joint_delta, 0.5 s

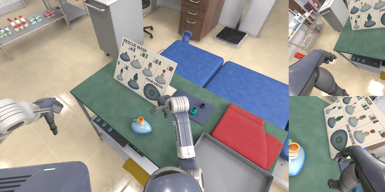R joints 52 32 -41 99 29 -85 -7, 519 -306 117, 0 0 -100, 99 11 0, 52, tips 15 14 124, 24 80 126, 7 80 125, -10 40 62, -21 39 58. L joints 37 83 -51 119 62 -115 61, 431 144 331, 0 0 -100, -100 0 0, 96, tips 15 12 123, 21 -106 124, 4 -106 125, -13 -107 122, -28 -104 102. Torso joints 611. Base. Camera 42 -163 888, 61 -6 -79, -16 -99 -5

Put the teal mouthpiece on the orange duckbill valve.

R576608563260645565261501i501500500m500500500r500500504l500500500 L500500500500500500500500 B500500500
